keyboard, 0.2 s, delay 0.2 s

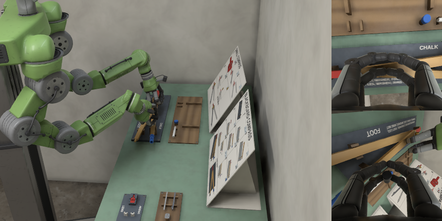R -101 951 1571, 28 69 67, 25 -72 64, 0, tips 18 -6 146, 18 7 146, -18 14 146, -18 -14 146. L -71 989 1752, 30 95 -7, -21 0 -98, 0, tips 18 7 131, 18 -6 131, -18 -6 131, -18 7 131. Base. Camera 1035, -2 51 86, 100 4 0

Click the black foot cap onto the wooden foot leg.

R> a15 f2 s25 k6 q12 l8
